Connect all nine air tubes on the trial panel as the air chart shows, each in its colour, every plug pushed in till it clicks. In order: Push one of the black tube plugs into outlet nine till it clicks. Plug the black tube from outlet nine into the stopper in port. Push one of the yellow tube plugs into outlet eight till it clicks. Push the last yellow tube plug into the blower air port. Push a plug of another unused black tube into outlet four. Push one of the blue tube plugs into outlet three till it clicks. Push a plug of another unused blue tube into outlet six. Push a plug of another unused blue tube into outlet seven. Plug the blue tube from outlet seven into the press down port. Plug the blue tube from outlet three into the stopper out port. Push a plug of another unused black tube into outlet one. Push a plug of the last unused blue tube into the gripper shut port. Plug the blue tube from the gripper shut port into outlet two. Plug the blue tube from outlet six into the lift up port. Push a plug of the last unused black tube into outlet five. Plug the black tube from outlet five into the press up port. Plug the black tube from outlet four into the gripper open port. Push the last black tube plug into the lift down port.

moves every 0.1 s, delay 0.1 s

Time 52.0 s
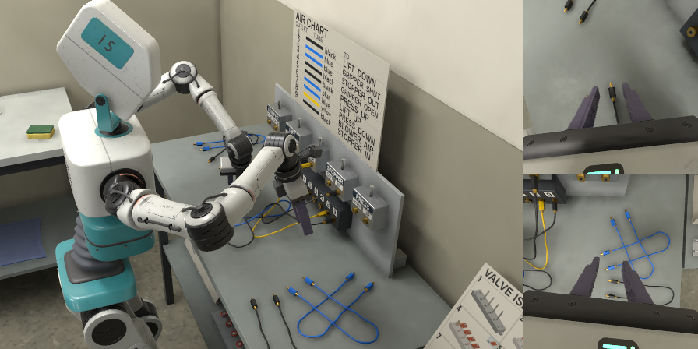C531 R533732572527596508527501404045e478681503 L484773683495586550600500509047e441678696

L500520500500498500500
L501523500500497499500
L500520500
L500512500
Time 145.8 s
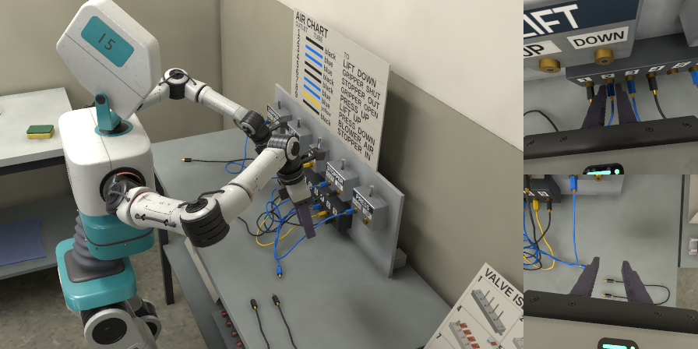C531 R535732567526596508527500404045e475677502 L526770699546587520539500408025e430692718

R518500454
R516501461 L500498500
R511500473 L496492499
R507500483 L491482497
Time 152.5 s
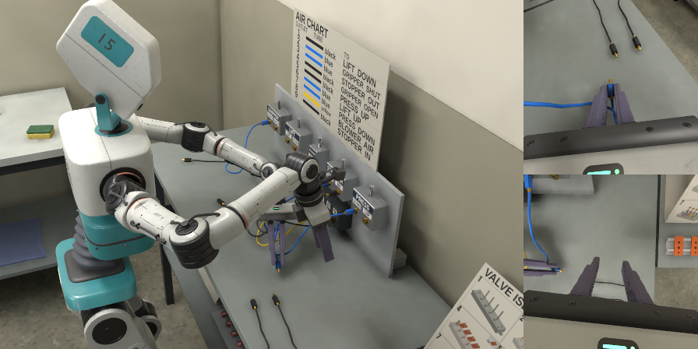C531 R544732546526596508527500404045e470685494 L516775587507579439401500488015e450716673

L475449502499483500500
L478458520499481501500
L485468539499480501500
L492478550499479501500e479469545
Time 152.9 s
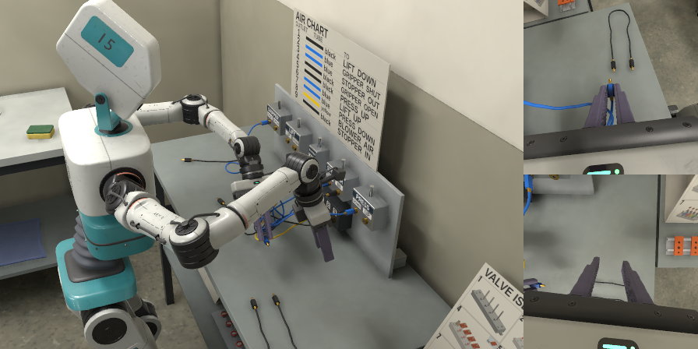C531 R544732546526596508527501404045e470685494 L506753590523579443407501463015e448700690

L497485554499477501500
L499490554500476501500
L500493554500476501500
L502494555500476501500
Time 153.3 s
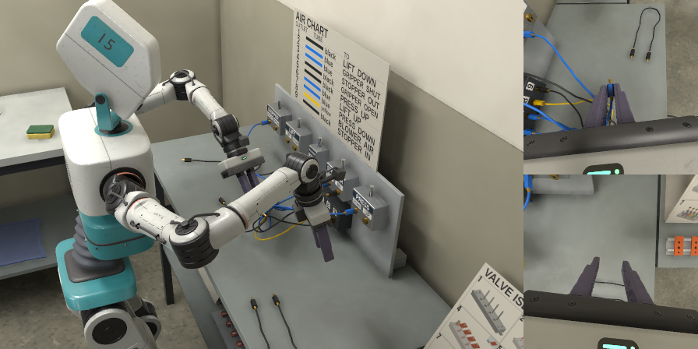C531 R544732546526596508527501404045e470685494 L504746612541578453425500434015e437688708

L502495555501475500500
L502494554501475500500
L502494554500475500500
L502494554500476500500e480491515
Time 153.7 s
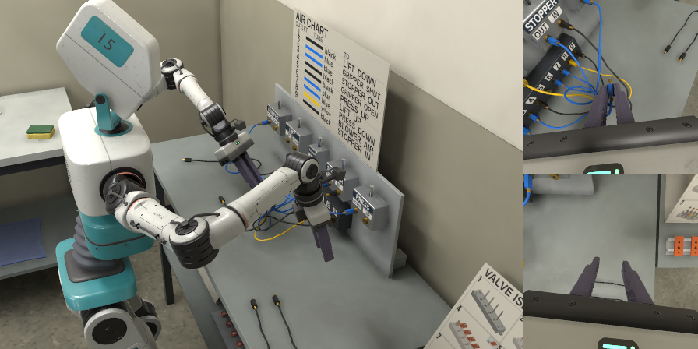C531 R544732546526596508527501404045e470685494 L503743636556578471454500411015e426683719

L502494554500476500500e482492512
L502494554501476500500e483495512
L502495556501476500500e484495510
L501494557501477501500e485496509
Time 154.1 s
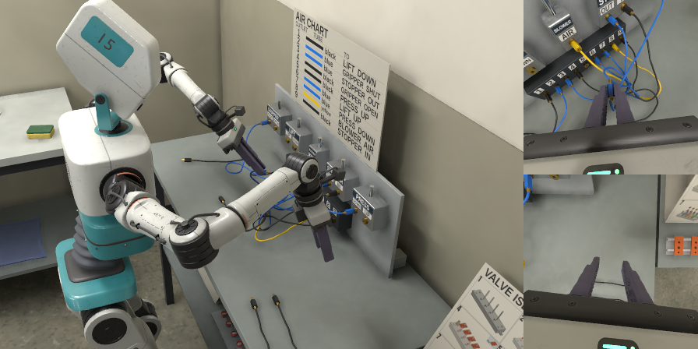C531 R544732546526596508527500404045e470685494 L504740660563577492488500401015e417681726

L502494558501478500500e485497509
L503495559501479500500e486498508
L505497560501481500500e487499507
L510502557501483501500
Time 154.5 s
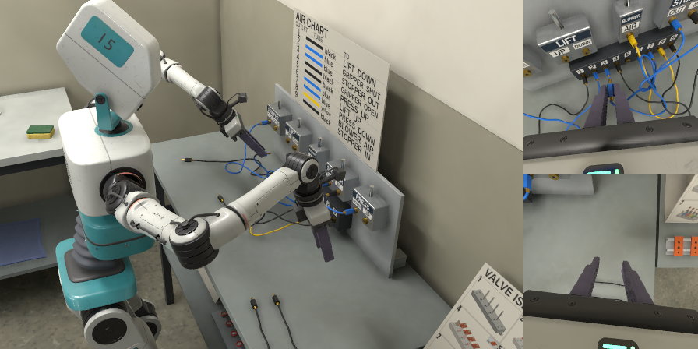C531 R545732546526596508527500404045e470685494 L504738685562577514522500402015e410680730

L515507552501486501500
L522511537501491500500
L526512522501496500500
L523508510
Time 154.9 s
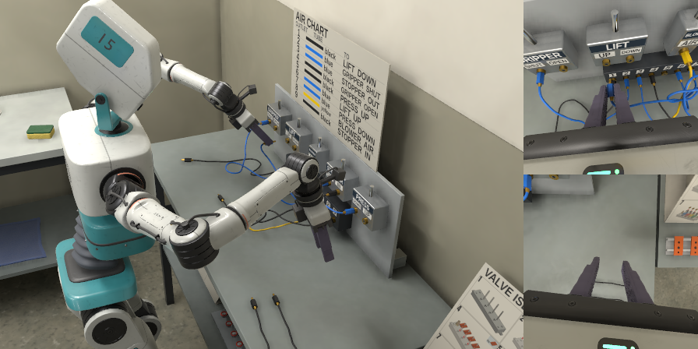C531 R544732546526596508527500404045e470685494 L510740706558578526542499409015e410683731

L516503505
L508500503
hold
hold
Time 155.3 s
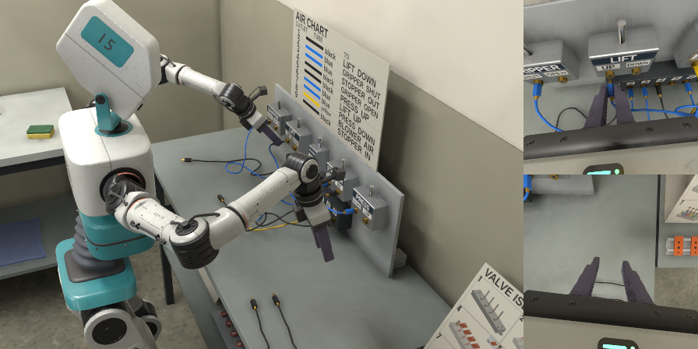C531 R544732546526596508527500404045e470685494 L517742709557578527543500410015e414684729

hold
hold
hold
hold
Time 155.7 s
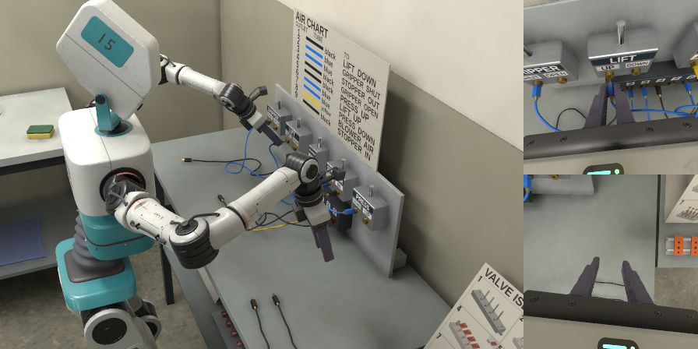C531 R544732546526596508527500404045e470685494 L517742709557577527543500409015e414684729

L501500500
L502499500500501501500
L504499502
L506500503
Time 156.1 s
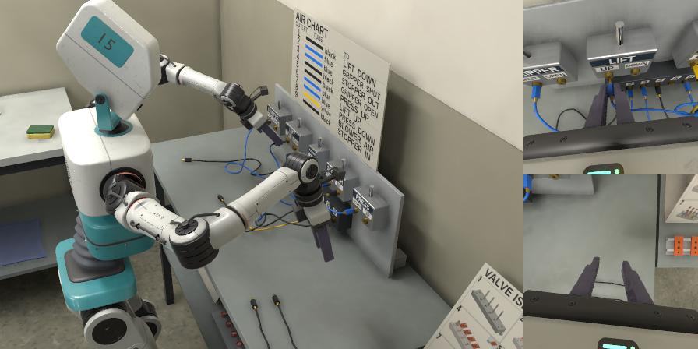C531 R544732546526596508527500404045e470685494 L518742709557578526542500409015e414684729

L507501503
L509500504
L510501504
L510501504
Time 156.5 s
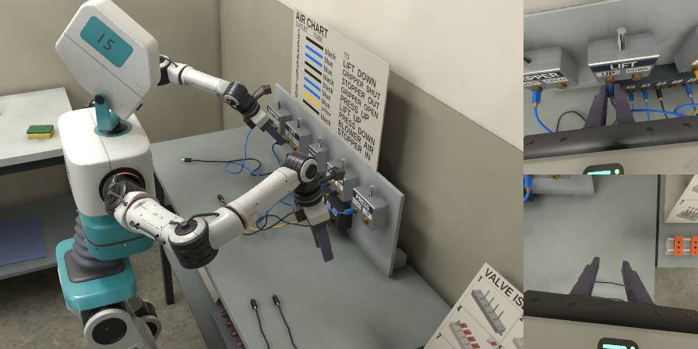C531 R544732546526596508527500404045e470685494 L520742710556578526542500409015e416684728

L511501504
L511501504500501499500
L508501503
L507501503
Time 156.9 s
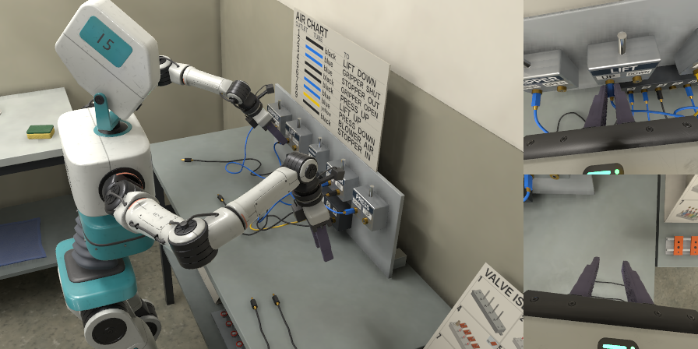C531 R544732546526596508527500404045e470685494 L522742711555579526542500409015e417685727

L503501501
L499501499
L498501499
hold
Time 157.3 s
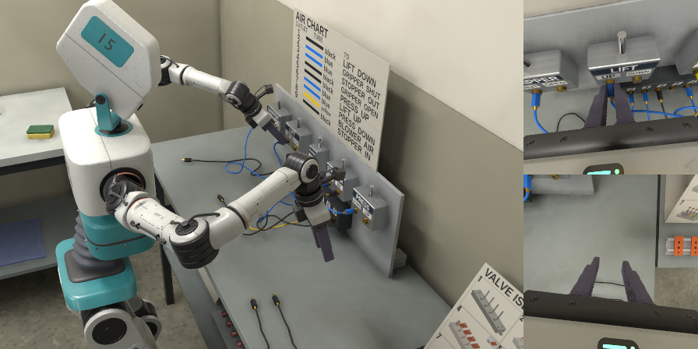C531 R545732546526596508527500404045e470685494 L522742711557578526542500409015e417685728

hold
R495504501500497499500 L499501499500500500511
R488509503500493499500
R478515505501485498500 L499501499
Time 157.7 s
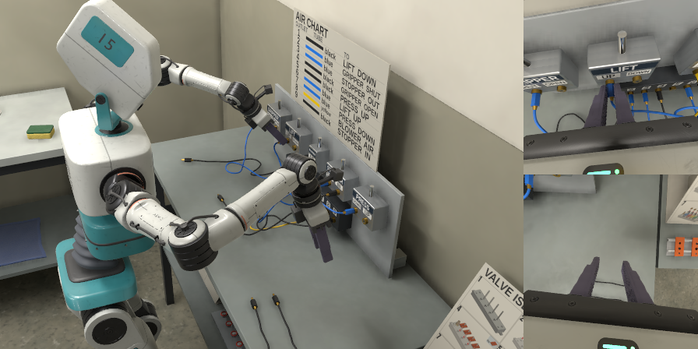C531 R543734546527596509530500405045e470686494 L521742711557578526542500409015e416685728

R472520506502478497500
R470523506502473496500
R470523507503471496500 L500498499
R471522507503470497500 L495493498
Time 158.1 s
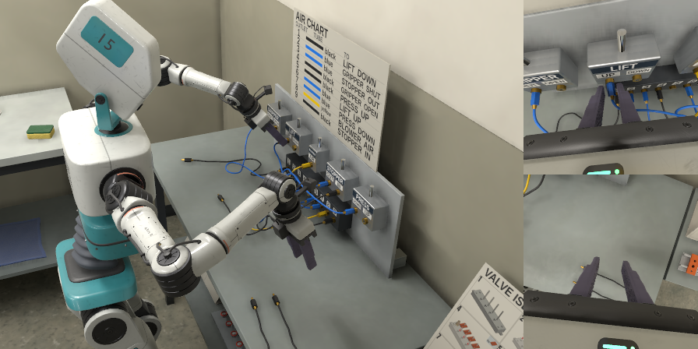C531 R531742549527594520561500421045e461697486 L521742711557578526542500409026e416685728

R472521506504469497500e478527491 L487486496e491489503
R473521506504468498500e480526494 L472478498500500501500
R473520506505468498500 L457473500500500502506
R472521506505469499500 L448474505499501502500
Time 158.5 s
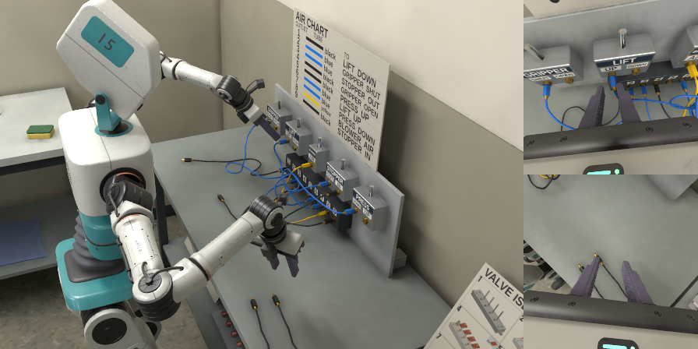C531 R519752551517591537590500457045e451709482 L512735709557578526541500409026e411681730

R472523506504469499500 L443479509499501503521
R473524507504470499500e491500497 L442483512499500503500
R473526506504472500500e494494497 L443485513499500503500
R475526505503476501500e498493498 L449488512499501503500
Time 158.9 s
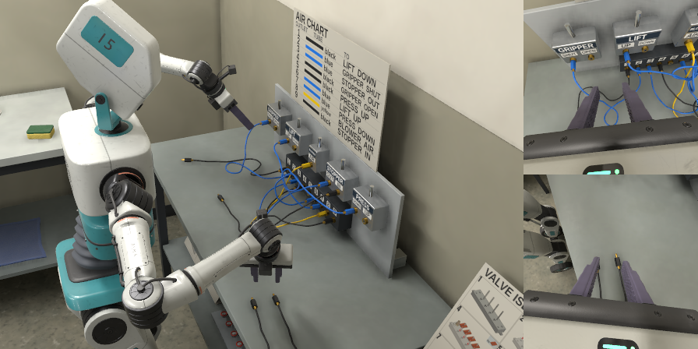C531 R506762554499588547600500502045e445714480 L488726713555580525541500409047e391680737

R480524504503482500500e500491499 L458491510499501503500
R489521502502490500500 L471494507
R496515500500496500500 L483497504
R500508500 L492499502
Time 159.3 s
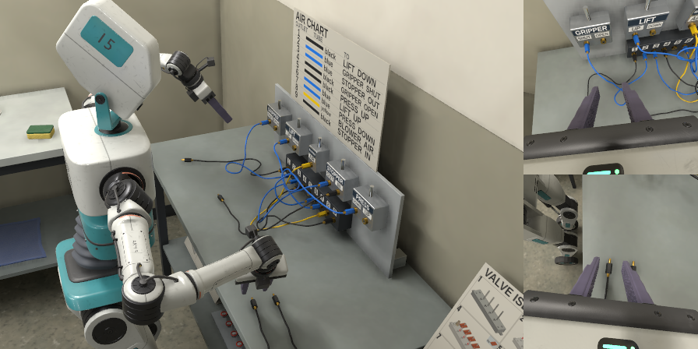C531 R499772555488586549597500524045e445710480 L472722716554581523539500408047e374683740

R500503500
hold
hold
R500505501506500502477
R500512502512499503500e499495499
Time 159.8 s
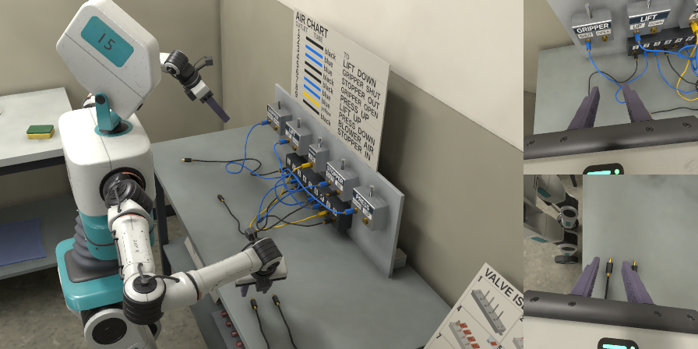C531 R499773555488587549597500524045e445710480 L470722716553582523539500408047e373684740

R500518501517499504500e503492500
R500521500519500505500e508491501
R501518499513501503500e509493502
R501513499505501500477
